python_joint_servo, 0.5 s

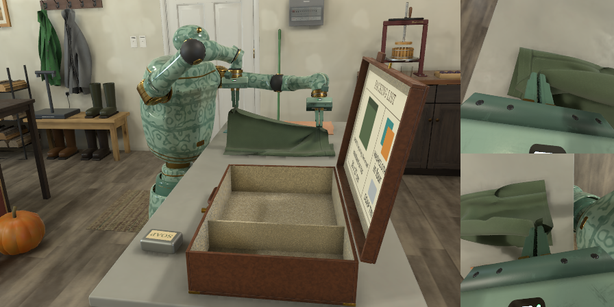R joints 137 11 -96 112 150 -100 10, 372 1 204, 3 -7 -100, -89 -45 1, 4. L joints 95 31 -71 63 -105 82 -61, 706 154 115, 26 -54 -80, -90 -43 0, 4. Torso joints 207. Base. Camera 1344 -1439 546, -55 78 -31, 83 56 -4
right.servo_j([2.399, 0.185, -1.679, 1.950, 2.625, -1.750, 0.183])
right.gripper.move(0.004)
left.servo_j([1.657, 0.543, -1.241, 1.091, -1.841, 1.424, -1.067])
left.gripper.move(0.004)
torso.move(0.207)
base.move(0.000, 0.000, 0.000)

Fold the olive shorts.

right.servo_j([2.532, 0.197, -1.730, 1.909, 2.763, -1.914, 0.172])
right.gripper.move(0.001)
left.servo_j([1.600, 0.507, -1.079, 1.085, -1.725, 1.273, -1.072])
left.gripper.move(0.002)
